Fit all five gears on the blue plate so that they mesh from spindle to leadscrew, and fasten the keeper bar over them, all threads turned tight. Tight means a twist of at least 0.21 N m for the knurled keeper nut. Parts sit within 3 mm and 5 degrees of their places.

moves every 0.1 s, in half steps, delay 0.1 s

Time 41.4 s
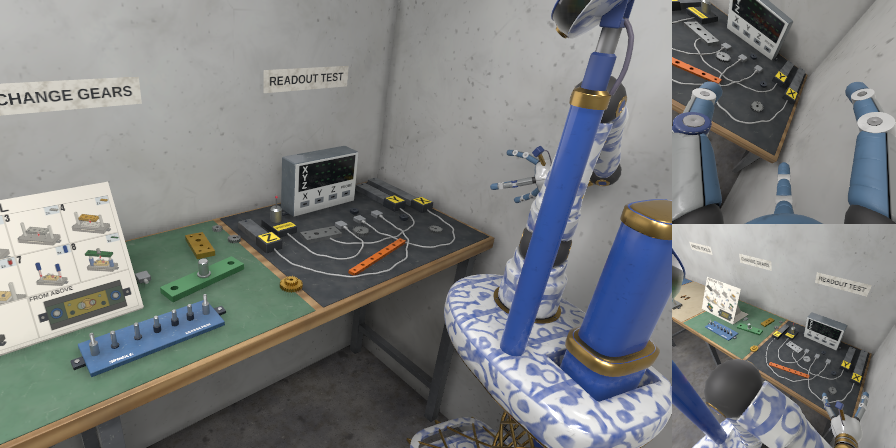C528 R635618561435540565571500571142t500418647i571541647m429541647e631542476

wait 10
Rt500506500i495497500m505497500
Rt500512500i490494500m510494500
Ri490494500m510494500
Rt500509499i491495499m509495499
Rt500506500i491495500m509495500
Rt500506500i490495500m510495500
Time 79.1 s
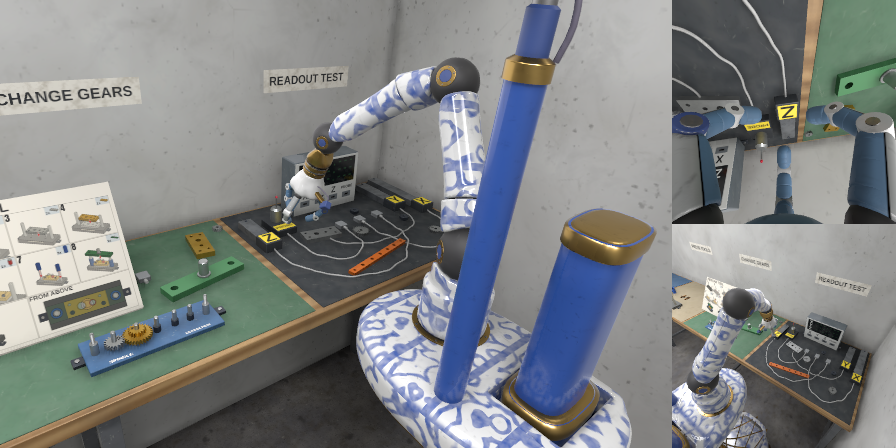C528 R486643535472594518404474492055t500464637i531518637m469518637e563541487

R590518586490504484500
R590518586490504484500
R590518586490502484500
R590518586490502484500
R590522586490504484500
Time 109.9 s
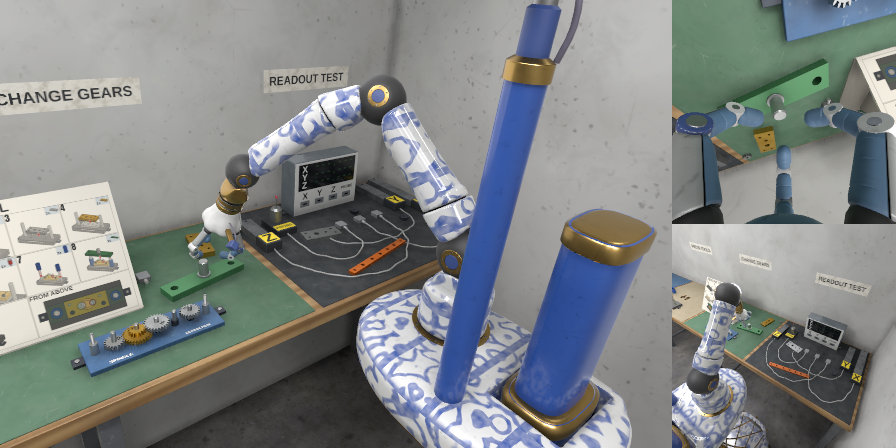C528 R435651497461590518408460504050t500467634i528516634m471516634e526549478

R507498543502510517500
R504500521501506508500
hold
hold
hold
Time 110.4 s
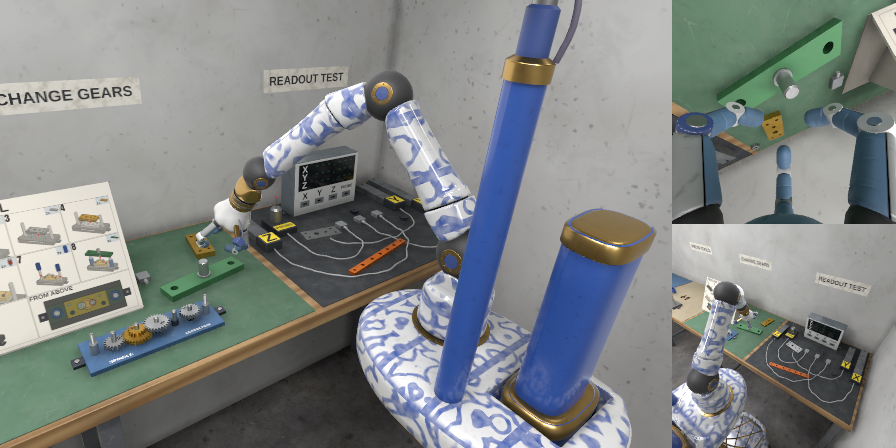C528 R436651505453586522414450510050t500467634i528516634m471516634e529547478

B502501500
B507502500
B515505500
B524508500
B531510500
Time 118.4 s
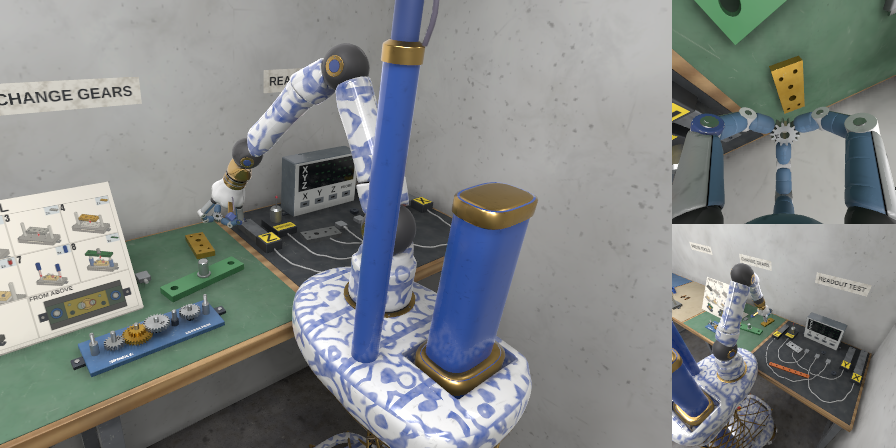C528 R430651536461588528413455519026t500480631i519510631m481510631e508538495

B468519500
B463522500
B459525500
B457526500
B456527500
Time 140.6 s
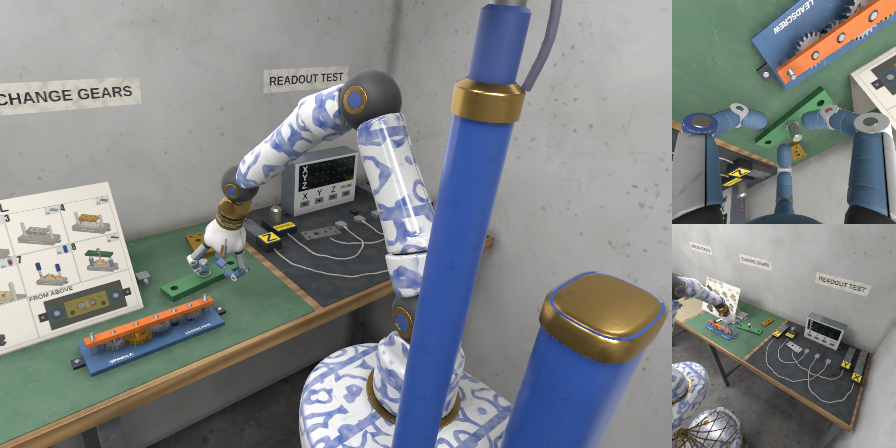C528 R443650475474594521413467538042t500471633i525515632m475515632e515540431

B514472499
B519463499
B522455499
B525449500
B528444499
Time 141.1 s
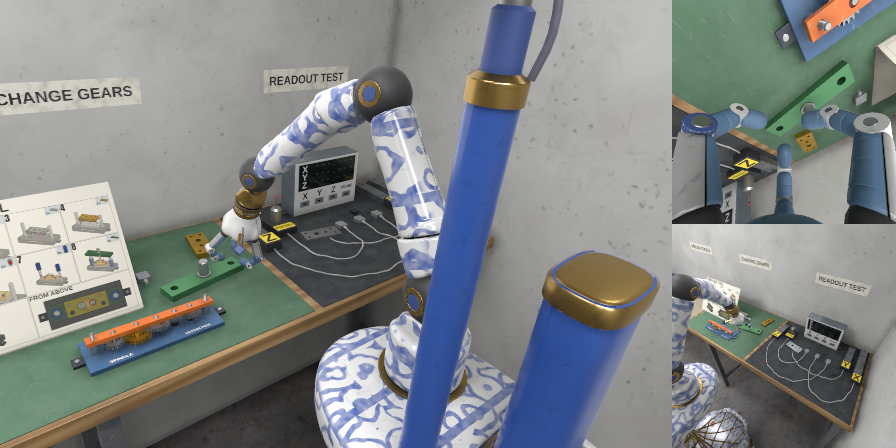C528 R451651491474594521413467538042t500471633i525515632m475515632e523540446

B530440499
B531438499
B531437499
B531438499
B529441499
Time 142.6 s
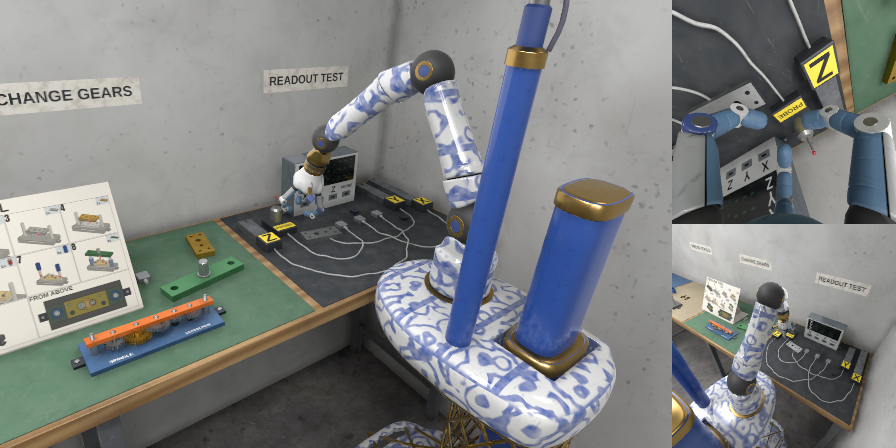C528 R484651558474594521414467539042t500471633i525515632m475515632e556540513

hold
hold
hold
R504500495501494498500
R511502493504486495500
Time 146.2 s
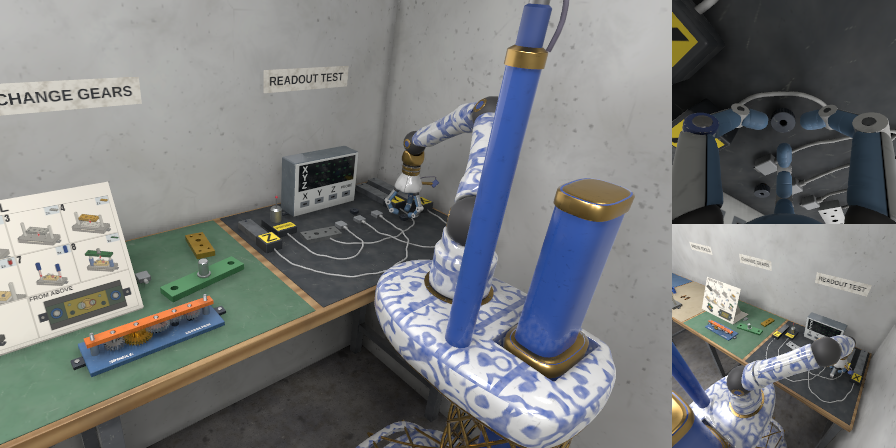C528 R573673606500600499457499410040t500472633i524514632m476514632e605569544

R500520500
hold
hold
hold
Rt500505500i496498500m504497500
hold
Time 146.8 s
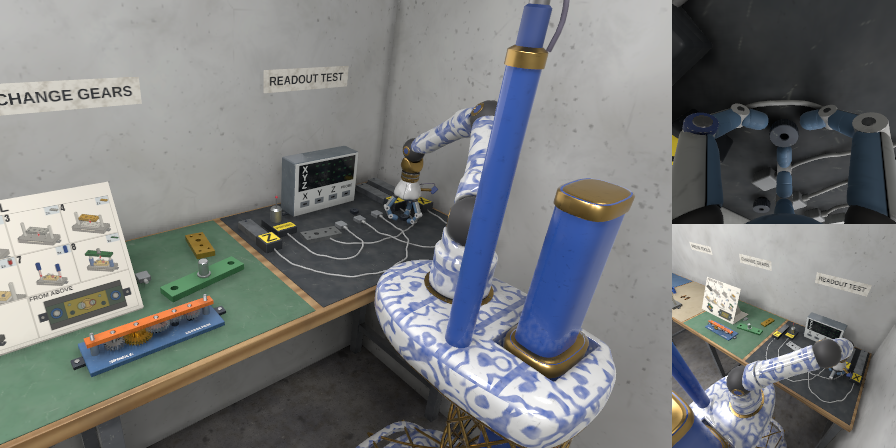C528 R574678606500600499457499410039t500472633i524514632m476514632e605571546

Ri496498500
Rt500503500i496498500m504498500
Rt500503500i496497500m504498500
Rt500503500i496497500m504498500
Rt500499500i500499500m501500500
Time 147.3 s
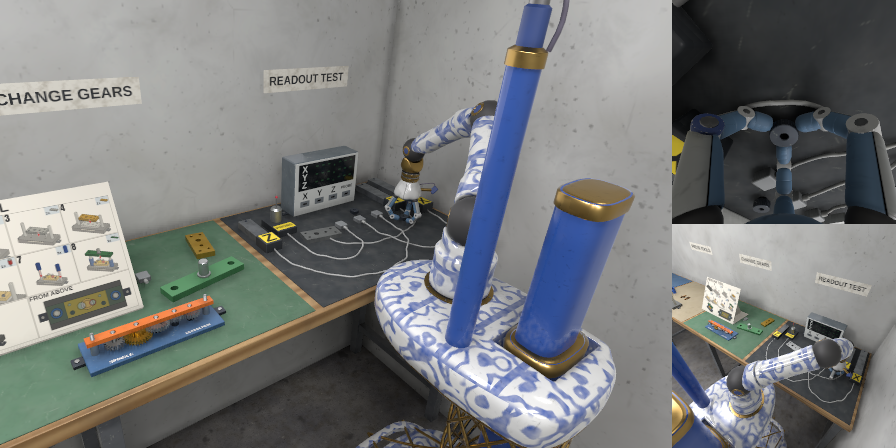C528 R574678606500600499457499410028t500478633i519511633m481511633e605571546

Rt500502498i495497497m505497497
Rt500506495i490494493m510494493
Rt500510494i486493491m513492491
Rt500509495m512494492
hold
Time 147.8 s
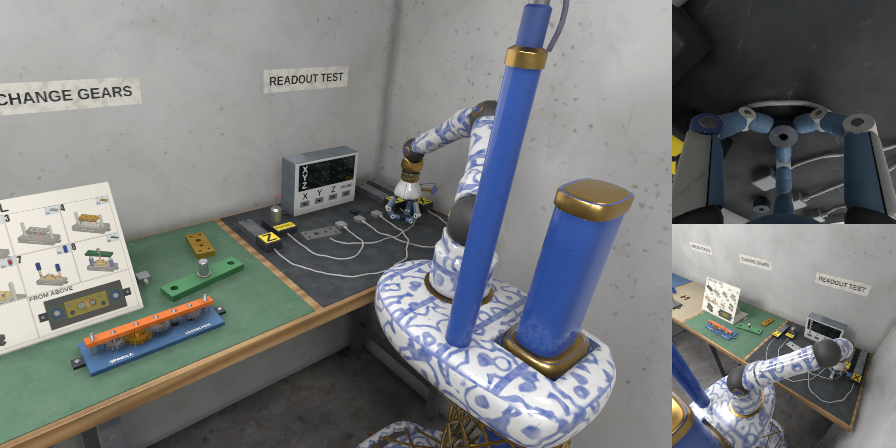C528 R574678606500600499457499410024t500479631i517510632m483509631e605571546

R500494500t500508496i489493493
R500474500
R497452498
R490430490504496501500
R480420477508490503500e509446459
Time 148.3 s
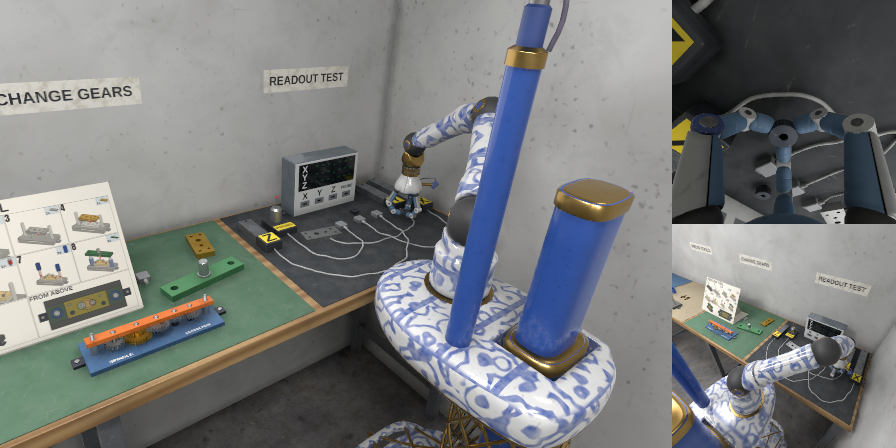C528 R573671606500600499457499410024t500479632i517509632m483509631e605568544

R457432448515478507500e510432445
R431454423522466507500e502424433
R416466409528460507500
R413472404529460508500
R416476403528460507500
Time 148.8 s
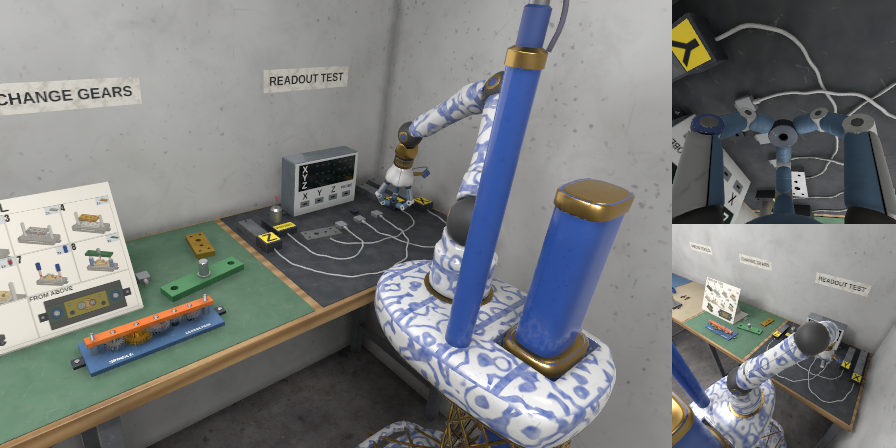C528 R558657590492598517481516403024t500479632i517509632m483509631e605550529

R413478404528458504500
R410482404523458503500
R410484404519460502500
R413488406513460500500
R412492408510458497500
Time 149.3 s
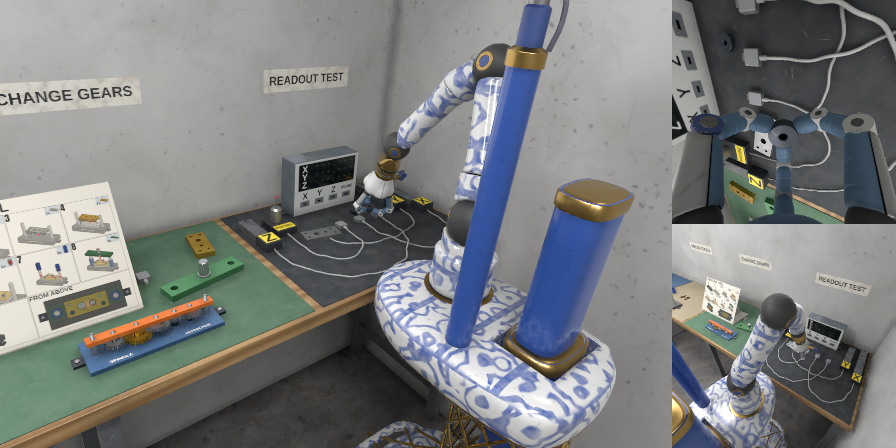C528 R535651565480592534515537408024t500479632i517509632m483509631e590534509

R410496407505458497500
R409498406501458498500
R410500407498458499500
R411502410498458499500
R409502408500458500500
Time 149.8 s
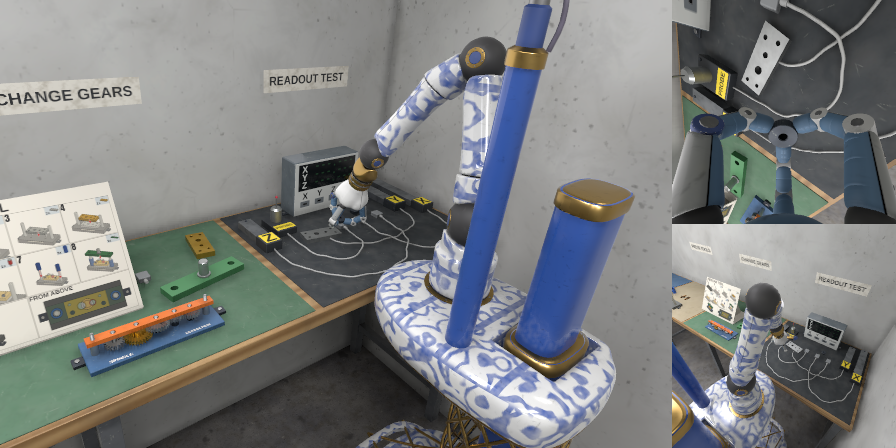C528 R511650541471591528549539422024t500479632i517509632m483509631e579531502

R408500407502456501500e467512525
R410500407502456501500
R411500410503458500500
R411500410504458498500
R409500408504458495500
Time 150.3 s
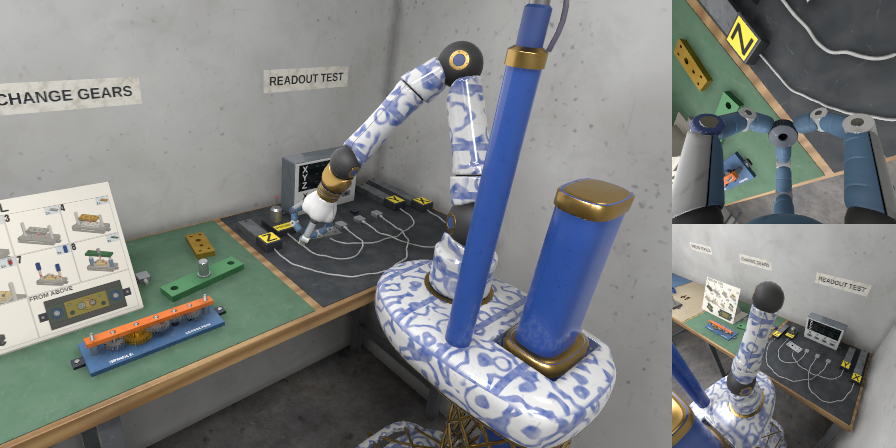C528 R487650517463591518575540447024t500479632i517509632m483509631e569534508

R408500407503460490500
R408498407504460485500
R408498407503458480500
R409498406504458475500
R406500406502460471500i489493492m511493493
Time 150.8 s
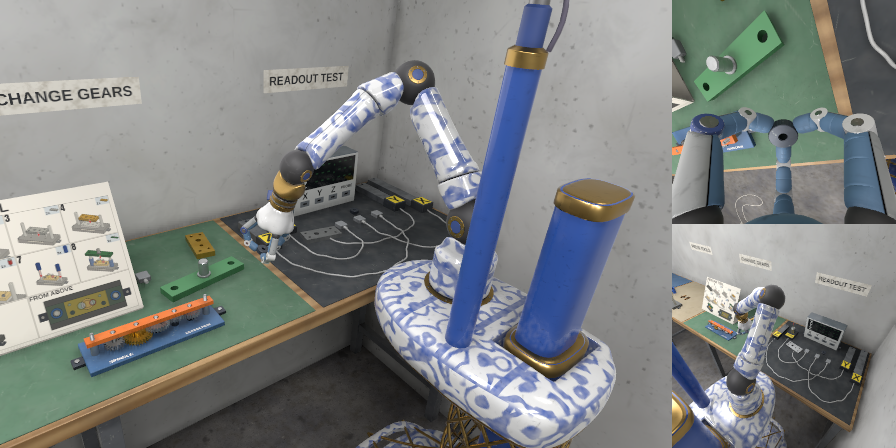C528 R463651492472596508594530480024t500479632i517509632m483509631e547547517

R406500406499460469500
R412498411498460470500
R421498420495462473500
R439498439495472481500
R458500459497482488500
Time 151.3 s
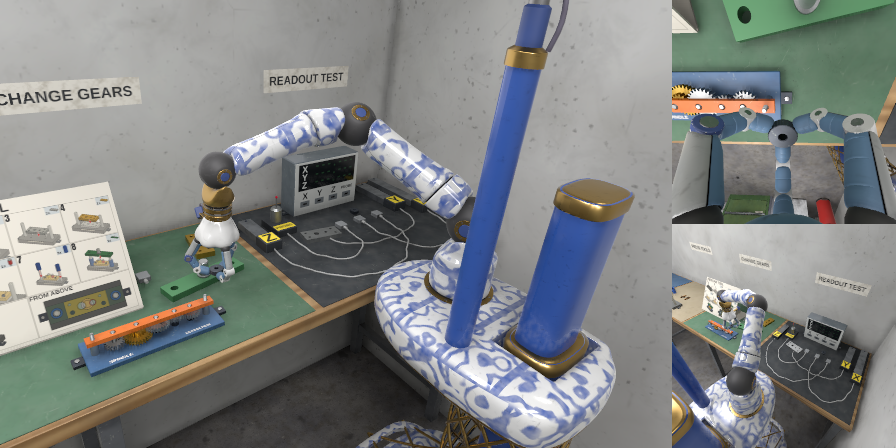C528 R442651469497600501599502515023t500479632i517509631m483509631e516570507

R479498481
R494498495500498500500
hold
hold
hold
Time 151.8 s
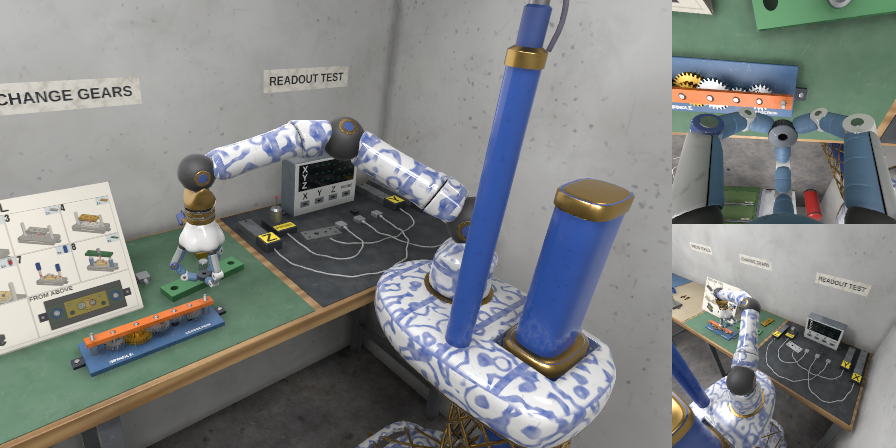C528 R438652465501600500598499520023t500479632i517509631m483509631e510576500

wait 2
R498520503
R495540506
R496544505e493526509
R498536503
R499530502
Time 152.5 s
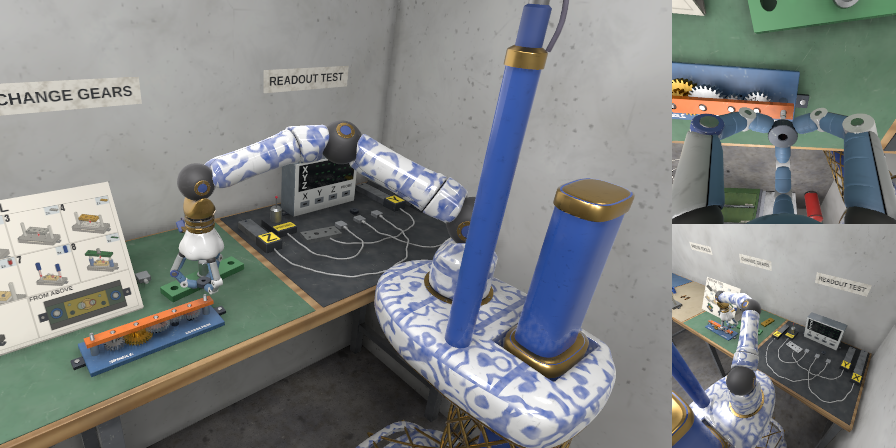C528 R438658466501600500598499520023t500479632i517509631m483509631e509580501

R500526500
R500522500
R502518501
R500514503
R499506502
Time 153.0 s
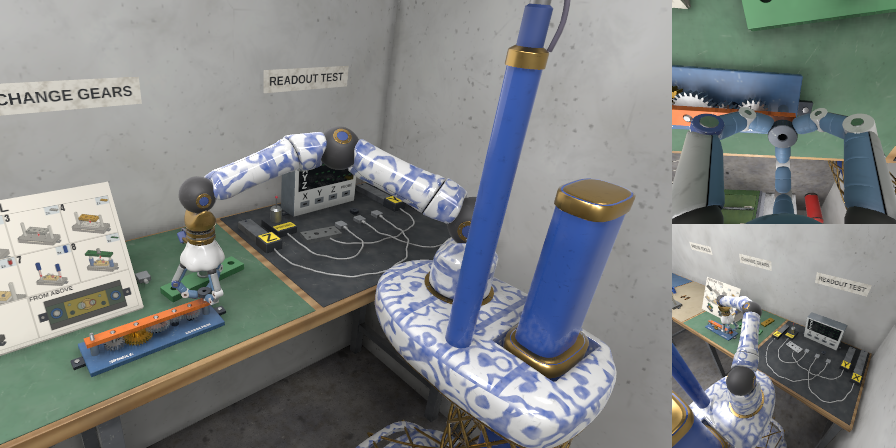C528 R438664466501600500598499520023t500479632i517509631m483509631e508583502

Rt500508495i490493494m512494493
hold
hold
R499500502500544500500
R499500502500588500500
R500500503500608500500
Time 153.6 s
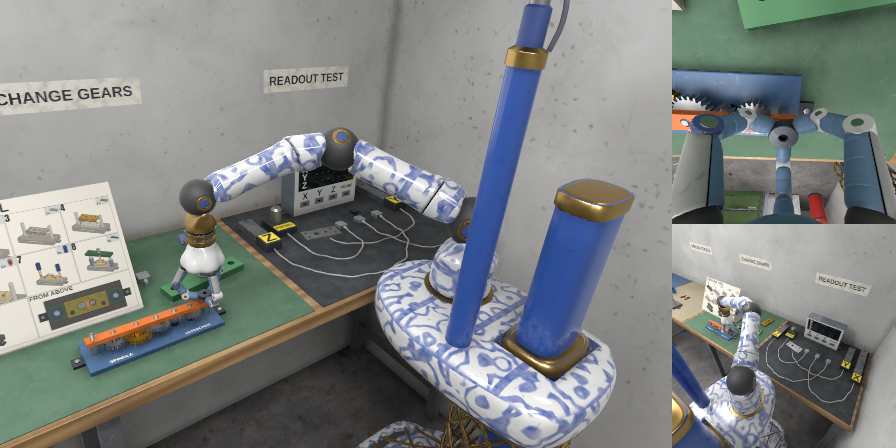C528 R438665466501600500600499510023t500480631i517510631m483509631e508582501

R499500504500610500500
R498500503500610500500e500488487
R498500503500612500500
R499500504500612500500
R500498503500612500500
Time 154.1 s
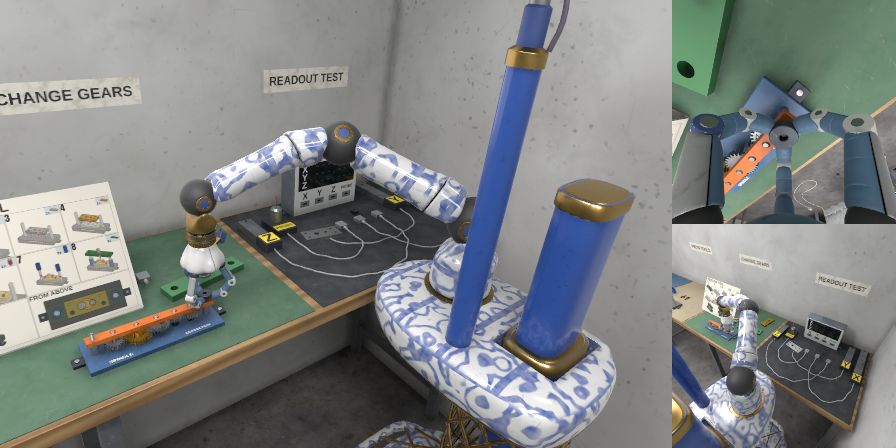C528 R438665466500600500564500423023t500480631i517510631m483510631e508578498

R500498503500610500500
R499500504500610500500
R500500503498610499500e500492487
R500498503498612499500
R500498503500612500500
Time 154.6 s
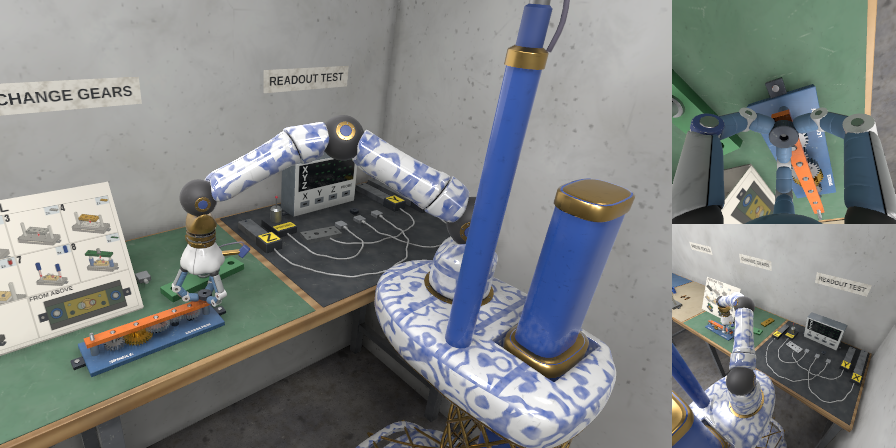C528 R438665466500600500472500404023t500480631i517509631m483510631e509574493

R500498503500610500500
R500498503500610500500
R500498503500610500500
R500498503500612500500
R500498503500610500500
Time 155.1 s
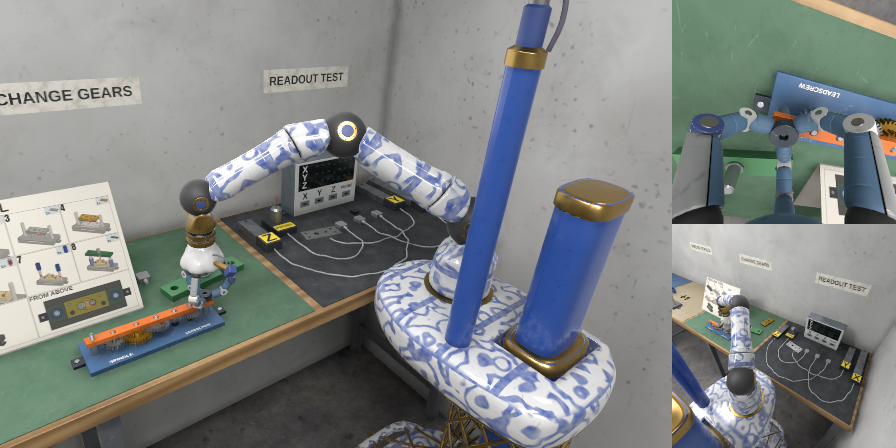C528 R437665466500600501404501471023t500480631i518509632m484510631e509570487

R500498503500610500500
R500498500500610500500t500507496i488494492
R500498500499610502500e502492481
R500498500499608502500
R500498500500608500500
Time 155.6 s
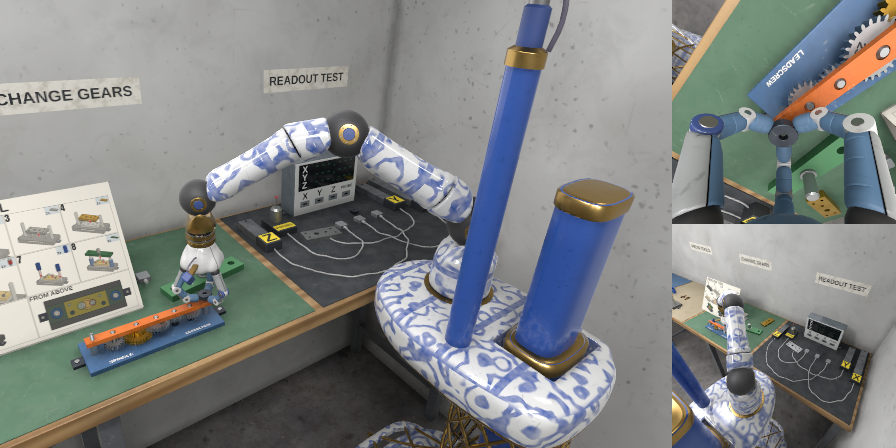C528 R437665466501600501424500564024t500479631i517509631m484509631e510568481

R500498500500608500500
R500498500499610502500
R500496500499610502500
R498496499500608500500
R498498499500608500500
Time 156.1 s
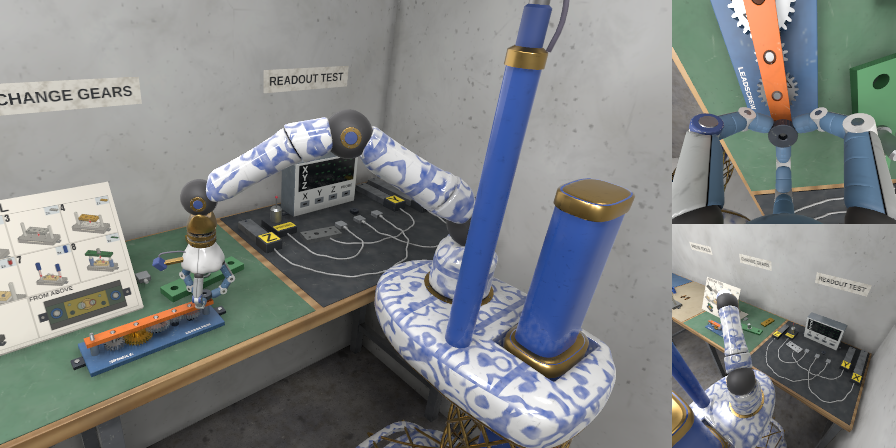C528 R438665467500600500512500599024t500479631i517509631m483509631e511566475

R498498499500608500500
R497496500500610500500
R497496500500610500500
R497496500499602502500m511492492
R497496500499564502500
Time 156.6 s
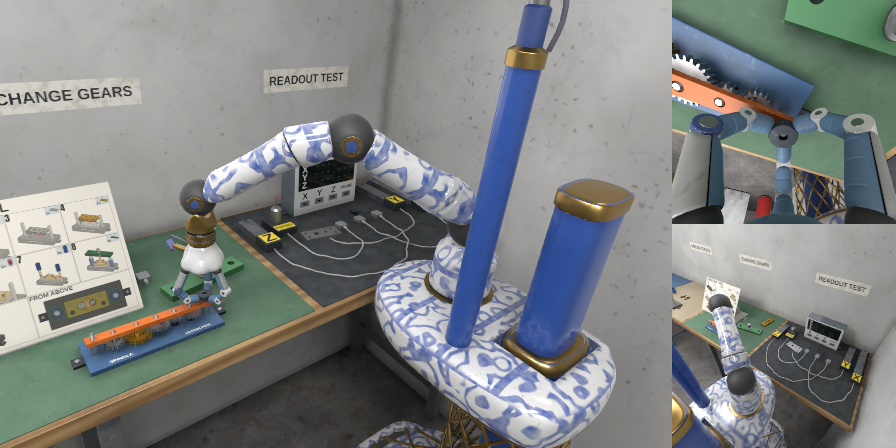C528 R438665466501600501589499545024t500479631i517510631m483509632e511566467

R497496500500524500500
hold
hold
Rt500505498i492495495m509494494
R497498500500492500500t500502499i497498498m503498498e501502488
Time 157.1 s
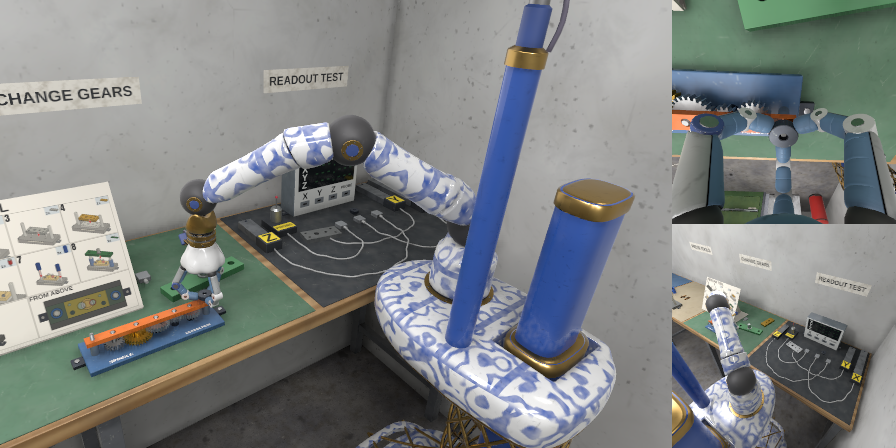C528 R438665466501600500598499518024t500480631i517510631m483509632e511567465

R497498500500454500500t500499500i501500500m500500501
R498498499502412501500t500499500i501500500m499500500
R500498500502392501500t500498500i502500500m499501500
R502498501500388500500t500497499m499502499
R500500500501388498500t500494500i504502499m496504499
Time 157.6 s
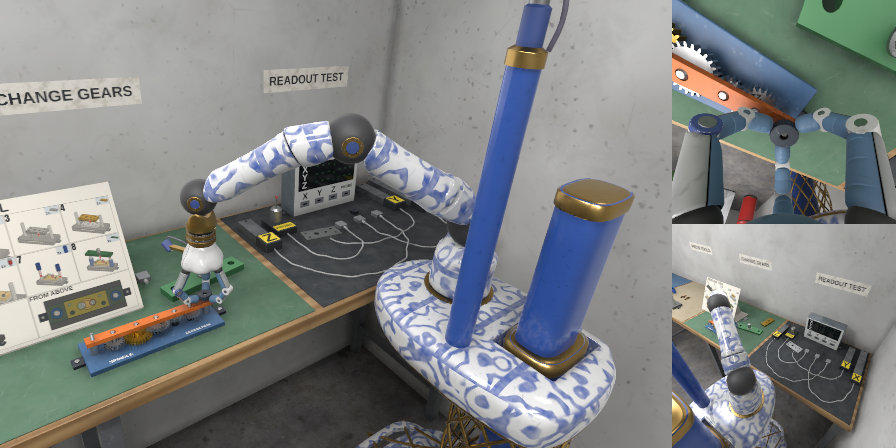C528 R438665466500600501571499570029t500478632i519512632m480510633e511566467

R500500500501388498500i505502500m496504500
R500500500500388500500t500497501
R502498501500388500500
R502498501500388500500
R500500500500390500500
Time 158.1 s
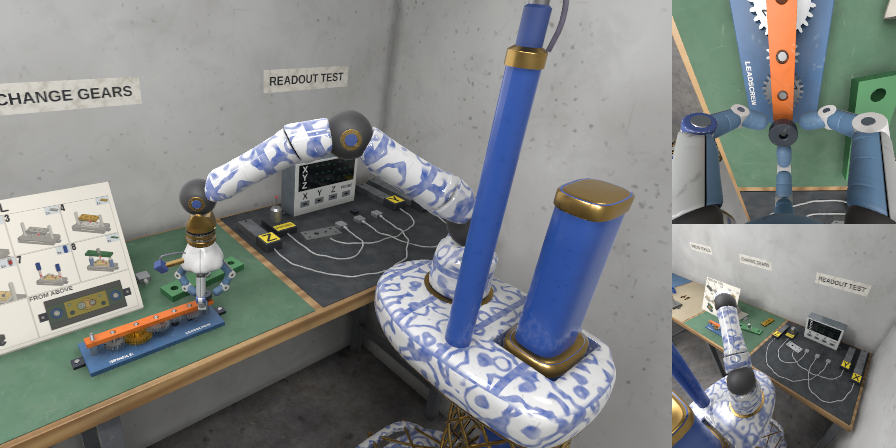C528 R438665466501600501477499597039t500473632i524513632m476514632e511566473

R500500500500390500500
R500500500500390500500
R500500500500388500500
R500500500500390500500
R502498501501390498500
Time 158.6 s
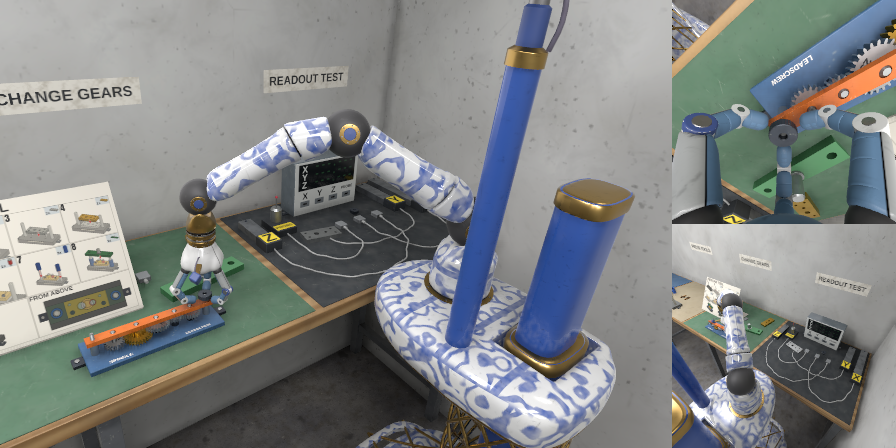C528 R437665466500600501406500533039t500473632i524513632m476514632e510567480

R502498501501390498500
R500500500500390500500
R500500500500390500500e498512529
R501500498500388500500
R500498500500388500500
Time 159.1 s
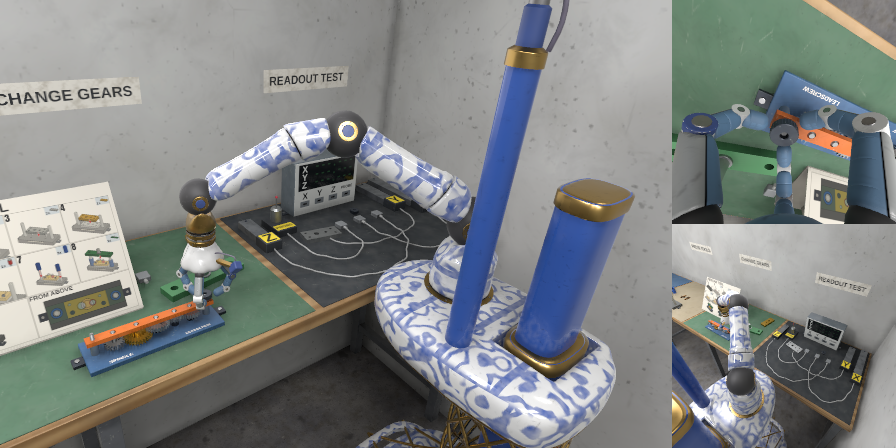C528 R438665466501600501421501439039t500473632i524513632m476514632e510570486

R500500500500390500500
R500500500500390500500
R501500498500390500500
R503498500500388500500
R502500501500388500500
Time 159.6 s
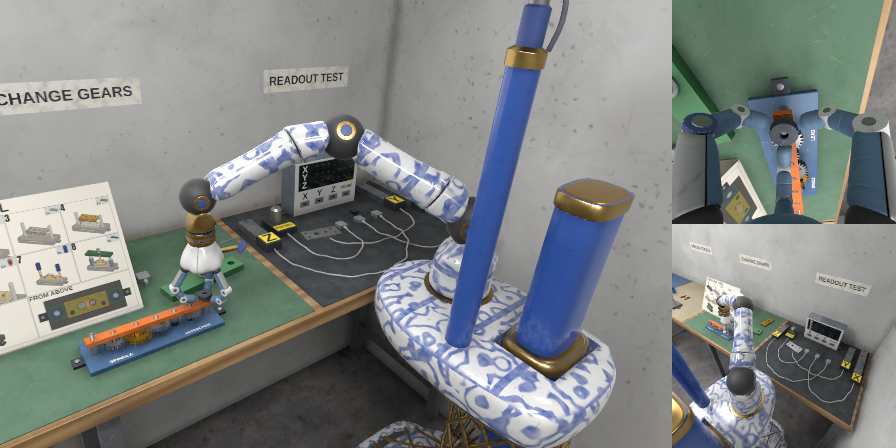C528 R438665466501600500510500400039t500473632i524513632m476514632e509573492

R500500500502390501500
R500500500502390501500e496520522
R500500500500390500500
R500498500500390500500
R501500498500388500500e496520518
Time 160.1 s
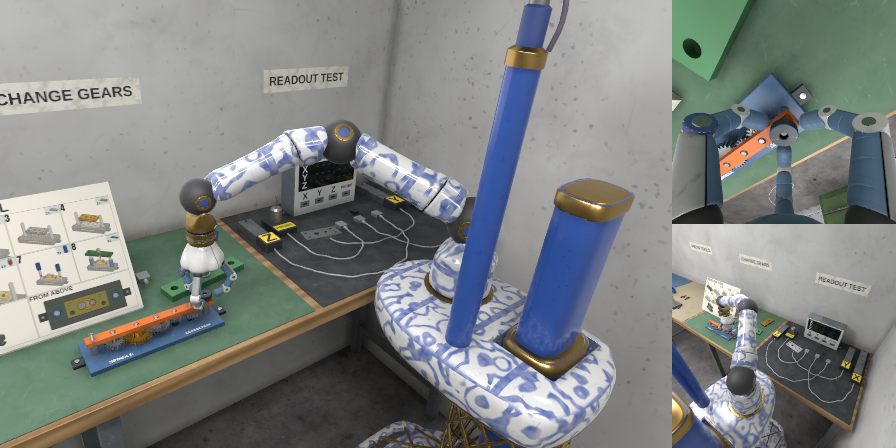C528 R437665466501600500589500455039t500473632i524513632m476514632e508578498

R501500498500388500500
R499500502500398500500
R500498500502434501500
R500500500502474501500
R502500501500496500500
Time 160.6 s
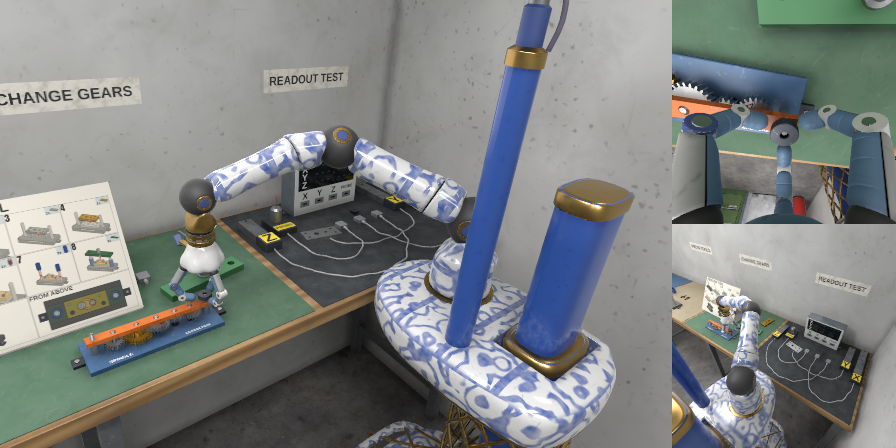C528 R437665466500600501595500532039t500473632i524513632m476514632e508581501

hold
R500498500t500504500i498499500m502499500
Rt500506500i496498500m504497500
hold
R502500501500502500500i496498500m504498500
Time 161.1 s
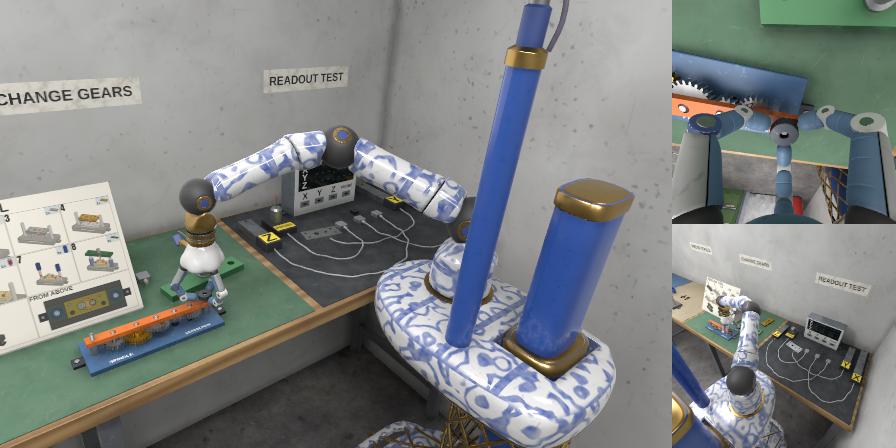C528 R437665466500600501595499532033t500477632i522512632m478513632e508581501

Rt500502500i496498500m504498500e499506504
Rt500497500m504498500
R500500500500508500500i499500500m504498500
R500500500500546500500t500501499i498499499m503498498
R500500500500586500500t500508496i491495494m509495493
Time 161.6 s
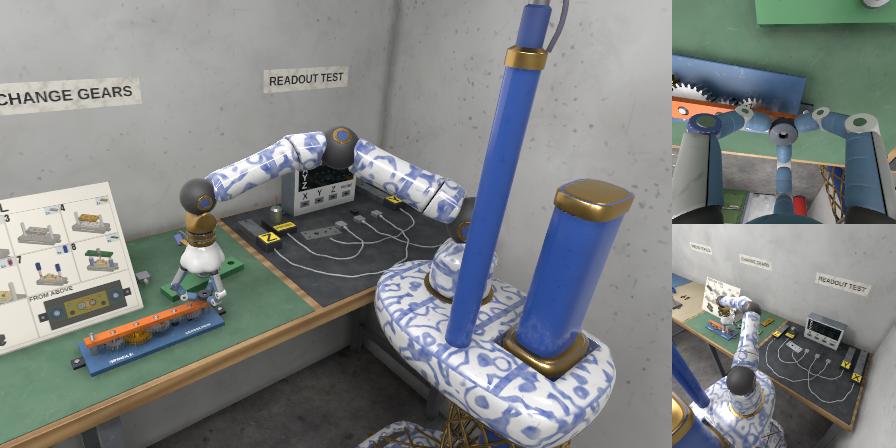C528 R438665466501600500597499526028t500476632i519511632m482511633e508582501

R500498500500606500500t500513493i484491489m515491488
R500498500500612500500t500513493i483491488m516489487
R497498500500612500500i485492490m515489489e504486488
R499496502500612500500t500511494m514488489
R499496502500612500500
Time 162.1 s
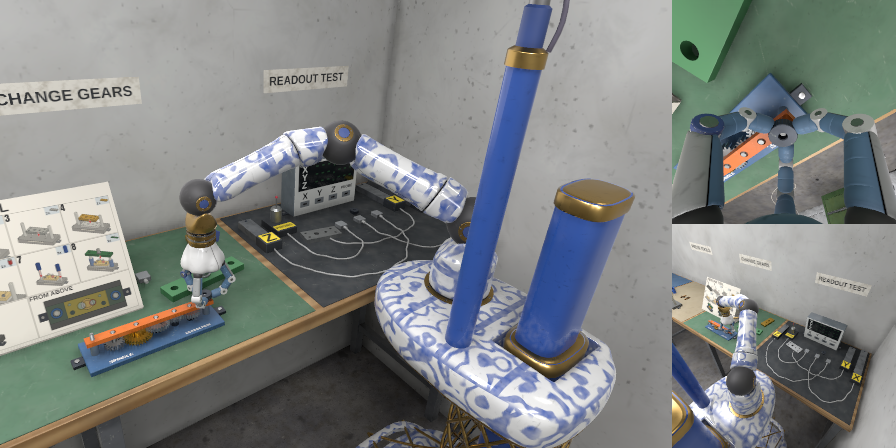C528 R438665466501600500577500436023t500480631i516510631m485512631e508578498

R499498502500612500500
R499496502500612500500
R499496502500612500500
R499496502499612502500
R499496502499612502500e504486485
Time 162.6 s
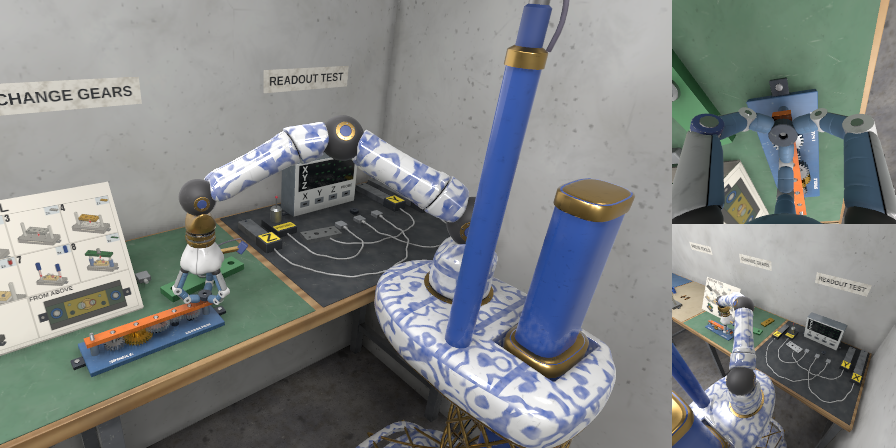C528 R438665466501600501487501401023t500479631i516510631m485512631e509574493

R500496503500612500500
R500496503500612500500
R500496503500612500500
R500496503500612500500
R502496501500612500500
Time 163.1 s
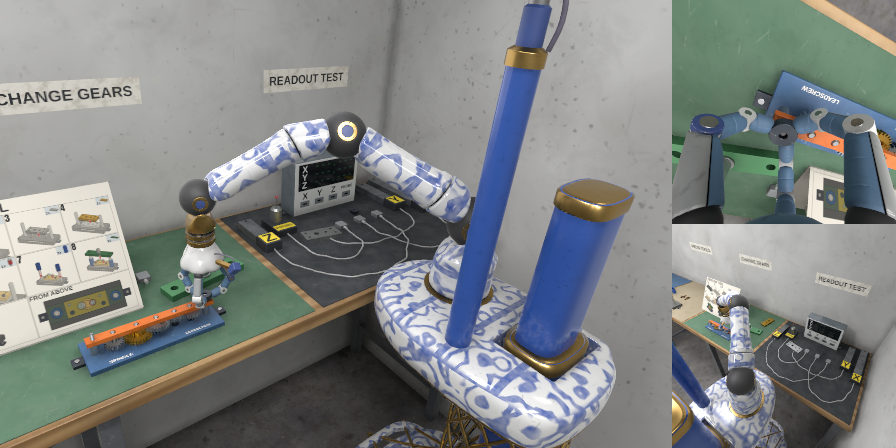C528 R437665466501600501409501459023t500479631i517509631m485512631e509570487

R502496501499610502500
R502496501499612502500t500511493m513487489
R502496501499612502500
R502496501500612500500e504492482
R502496501500610500500
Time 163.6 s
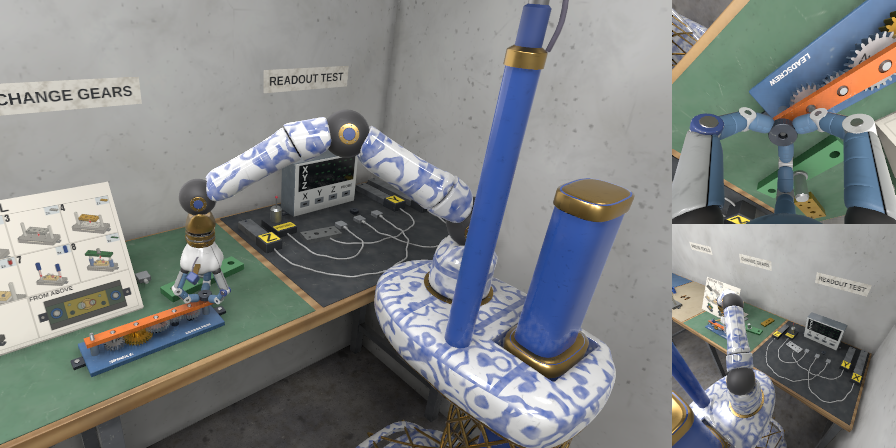C528 R437665466501600501417500555023t500479631i516509631m484511632e510568481

R502496501500610500500
R501496498499612502500
R501496498499612502500
R501494498500612500500
R501494498500612500500
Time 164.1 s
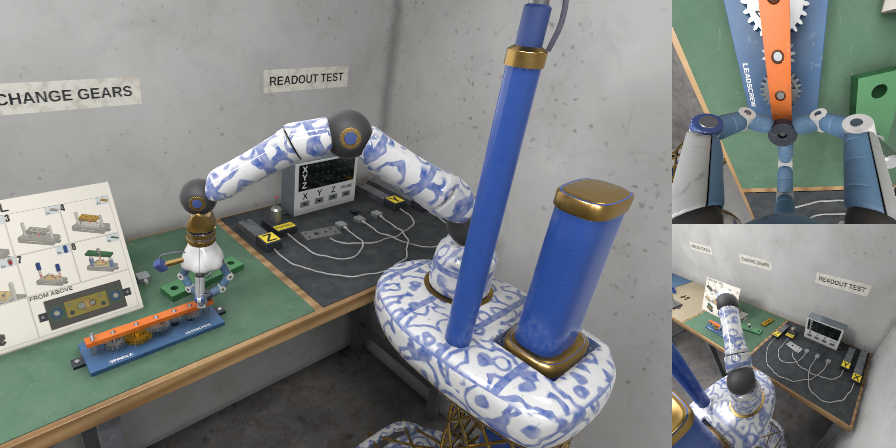C528 R438665467501600500502500600023t500479632i516509631m484511632e511566475

R500494500500610500500
R498494499500610500500
R498496499502612501500
R498494499502612501500
R498494499500604500500
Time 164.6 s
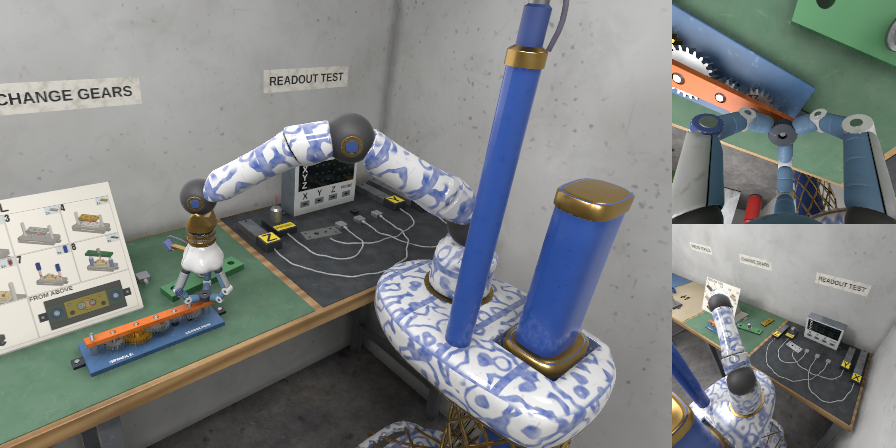C528 R438665467501600501586499551023t500479631i516510631m484511632e511566468

R498494499500566500500
R498494499500526500500
hold
hold
Rt500509495i489494493m511490492
R497496498500490500500t500503498i496498498m504496498e501502488
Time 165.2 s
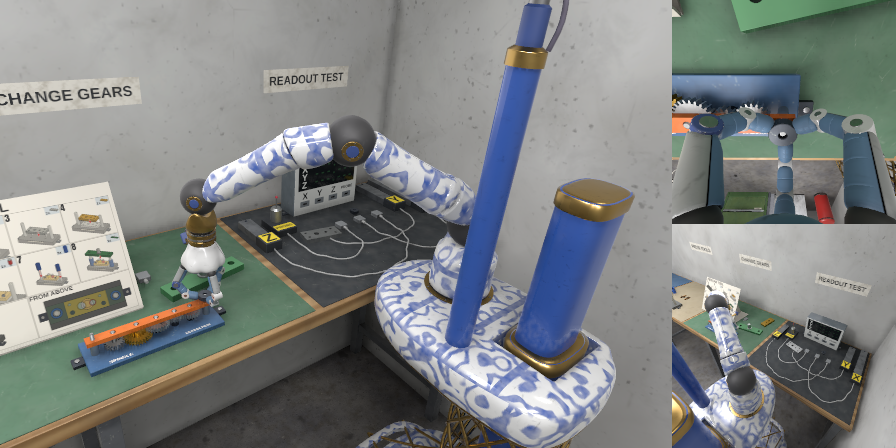C528 R438665467501600500599499513023t500479631i516510631m484511632e511566464

R497496498502452501500t500499500i501500500m499500500e501502493
R498496499502412501500t500498500i501500500
R500498500500390500500t500498500i501499499m499501499
R500500500500386500500t500497500i501499499m499501499
R499500502500388500500t500495500i505502499m495503499
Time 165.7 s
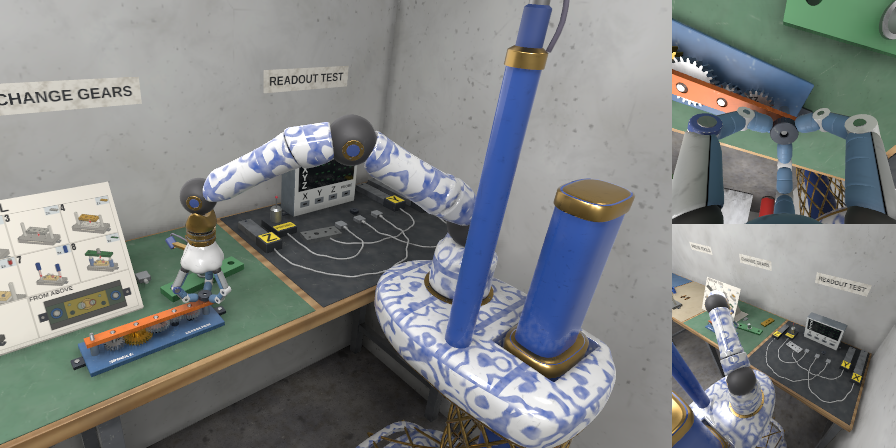C528 R438664466500600501580499561028t500477632i518512633m482512633e511566465

R500500500500388500500i506502500m494503500
R500500500501388498500t500497501m495502500
R500500500500388500500i502501501m498500501
R502500501500388500500
R502500501500388500500m500499500
